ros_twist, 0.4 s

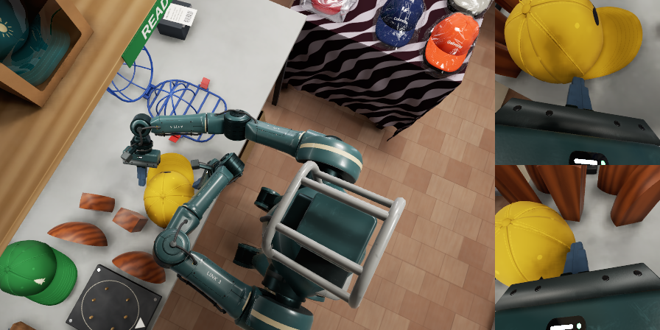R 588 22 58, -15 75 -64, 97 25 7, 0. L 413 -38 42, 52 38 -76, 11 -92 -38, 0. Base. Camera 188 68 1108, 8 -22 -97, -93 -37 1

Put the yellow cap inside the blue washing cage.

right_twist: {linear: {x: -0.021, y: -0.001, z: -0.010}, angular: {x: 0.00, y: 0.00, z: 0.00}}
right_gripper: {position: 0.000}
left_twist: {linear: {x: 0.026, y: 0.011, z: -0.007}, angular: {x: 0.00, y: 0.00, z: 0.00}}
left_gripper: {position: 0.000}
cmd_vel: {linear: {x: 0.000, y: 0.000}, angular: {z: 0.000}}
